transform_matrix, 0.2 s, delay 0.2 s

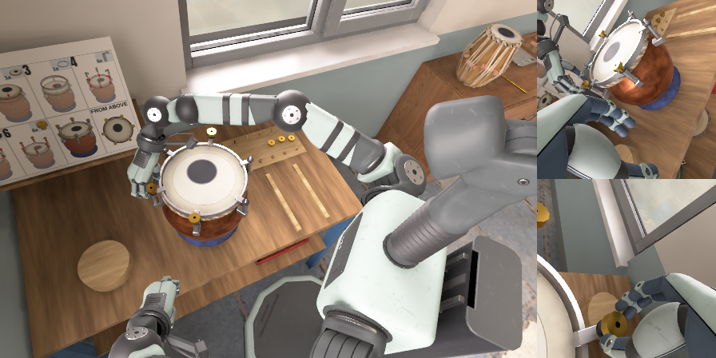R 611 25 292, 0 0 -100, 1 100 0, 28, tips 13 20 104, 20 61 105, 6 61 105, -8 34 55. L 397 242 322, -3 -1 -100, -51 86 0, 43, tips 13 -12 105, 20 -67 105, 5 -67 105, -8 -34 55. Base. Camera 246 316 1012, 13 -54 -83, -90 -42 13
right matrix: -1.000 0.012 -0.003 0.611 0.012 1.000 0.004 0.025 0.003 0.004 -1.000 0.292; gripper: 0.028; thumb: 0.013 0.020 0.104; index: 0.020 0.061 0.105; middle: 0.006 0.061 0.105; ring: -0.008 0.034 0.055
left matrix: -0.862 -0.506 -0.027 0.397 -0.506 0.862 -0.014 0.242 0.031 0.002 -1.000 0.322; gripper: 0.043; thumb: 0.013 -0.012 0.105; index: 0.020 -0.067 0.105; middle: 0.005 -0.067 0.105; ring: -0.008 -0.034 0.055
base: 0.000 0.000 0.000

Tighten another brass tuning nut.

right gripper: 0.024; thumb: 0.013 0.018 0.104; index: 0.020 0.054 0.106; middle: 0.005 0.055 0.105; ring: -0.008 0.034 0.056
left matrix: -0.862 -0.506 -0.027 0.397 -0.506 0.862 -0.013 0.242 0.030 0.003 -1.000 0.322; index: 0.020 -0.068 0.105; middle: 0.005 -0.068 0.105; ring: -0.008 -0.033 0.055
